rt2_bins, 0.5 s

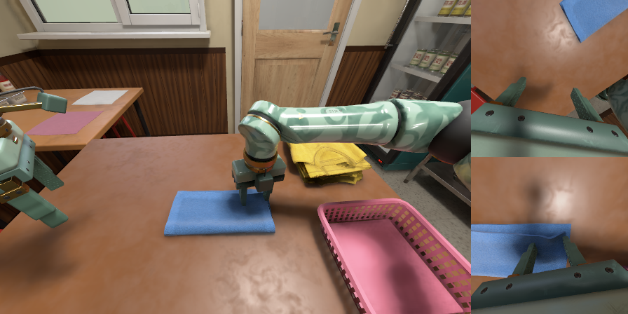R 536 -86 20, -1 0 -100, 15 -99 -1, 52. L 471 274 152, 0 -9 -100, -81 -58 5, 89. Base. Head -6 40. Camera 265 -8 391, 76 -8 -64, -10 -99 0

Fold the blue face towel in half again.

0 128 128 143 128 128 128 135 128 128 128 128 128 128 49 128 128 128 128 128
